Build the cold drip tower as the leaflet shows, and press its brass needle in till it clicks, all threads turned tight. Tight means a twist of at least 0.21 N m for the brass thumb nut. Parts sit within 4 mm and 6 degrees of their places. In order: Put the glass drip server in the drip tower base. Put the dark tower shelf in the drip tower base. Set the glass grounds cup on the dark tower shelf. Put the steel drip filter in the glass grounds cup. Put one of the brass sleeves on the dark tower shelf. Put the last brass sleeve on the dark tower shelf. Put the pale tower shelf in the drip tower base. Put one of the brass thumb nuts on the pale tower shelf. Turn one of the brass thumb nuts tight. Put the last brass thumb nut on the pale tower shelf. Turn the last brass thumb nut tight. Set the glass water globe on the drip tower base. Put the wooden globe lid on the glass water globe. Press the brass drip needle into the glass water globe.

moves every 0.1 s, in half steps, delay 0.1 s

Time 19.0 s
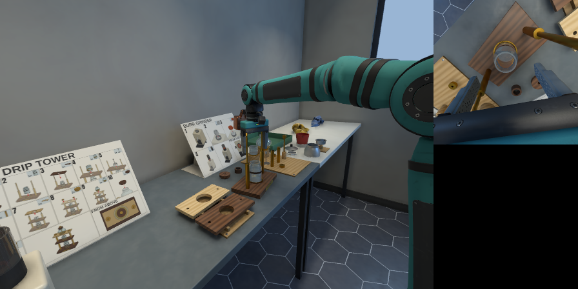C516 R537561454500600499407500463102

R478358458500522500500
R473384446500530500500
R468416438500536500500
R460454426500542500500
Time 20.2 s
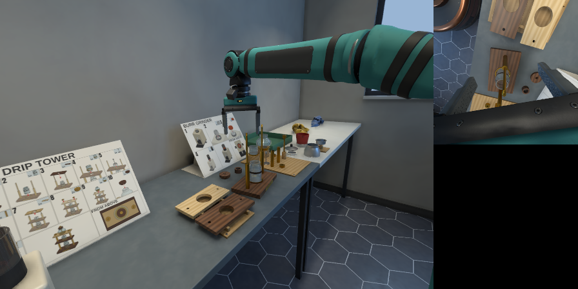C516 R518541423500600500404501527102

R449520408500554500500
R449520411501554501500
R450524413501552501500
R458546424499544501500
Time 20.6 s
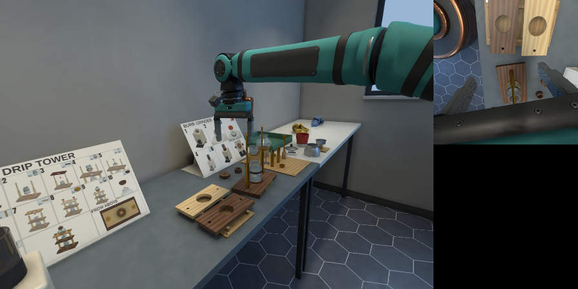C516 R510545410500600500415500553102

R467572440499534501500
R480604464
R491628481
R498642491
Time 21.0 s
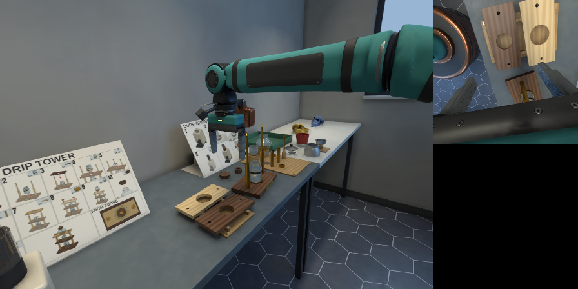C516 R505556401500600500426500567102

R502646496
R502640496
R503630497
R503606497
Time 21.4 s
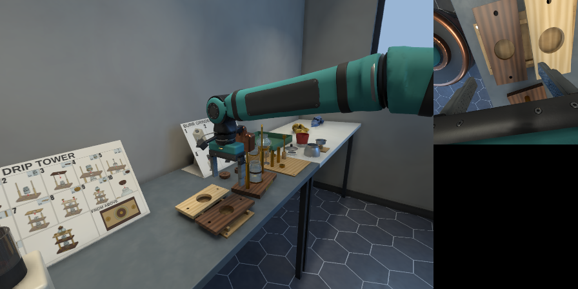C516 R505576401500600499426500568102

R501580499
R501546499
R501522499
hold
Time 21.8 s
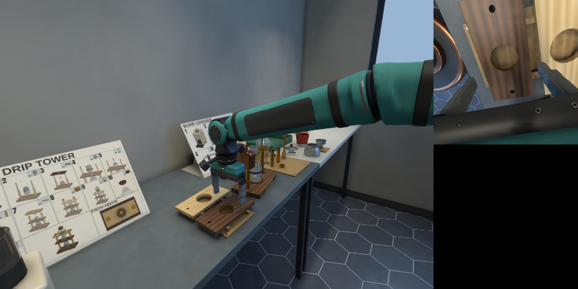C516 R505590400500600499426500568102

hold
hold
hold
R501516499
R501534499
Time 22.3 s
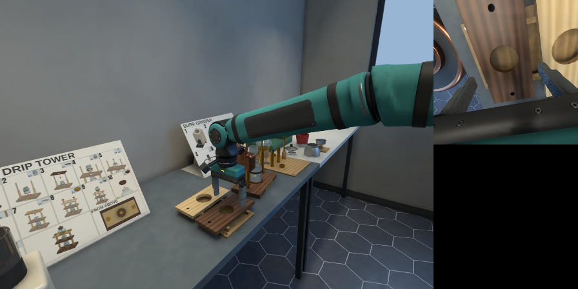C516 R505592400500600500426500568102

R501550499
R500552500
R501546499500502500500
R501536499
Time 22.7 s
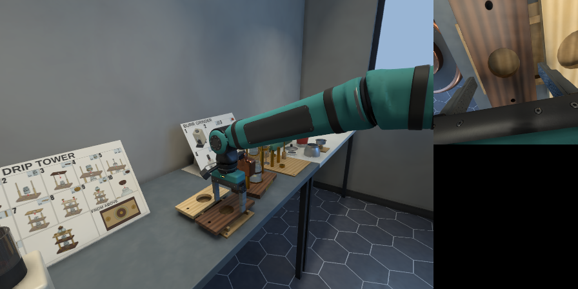C516 R505599401500600500426500568102

R501524499
hold
hold
R501498499500500500482
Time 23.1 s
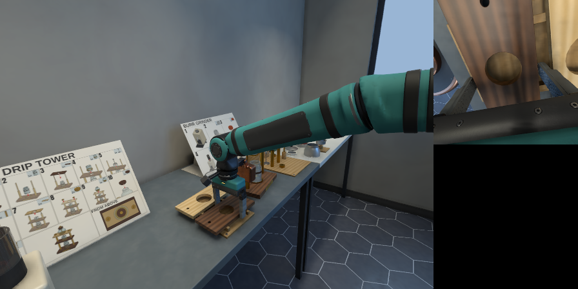C516 R505603401500600500427500568102

hold
hold
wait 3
R501474499
R501446499
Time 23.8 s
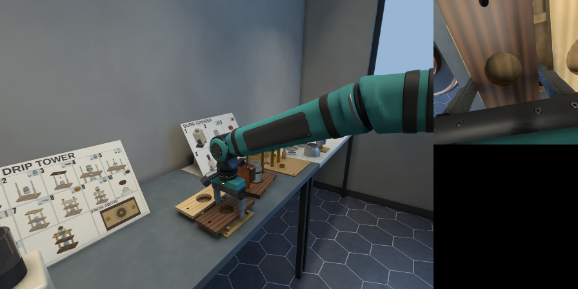C516 R505603401500600499427500568095

R501408499
R500380497
R499360499
R500350497
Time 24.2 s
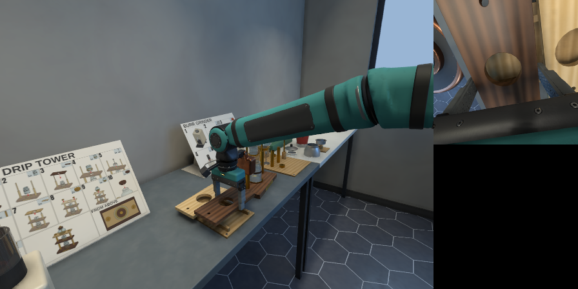C516 R505590401500600500427500568095

R501346499
R501346499
R501346499
R503348503
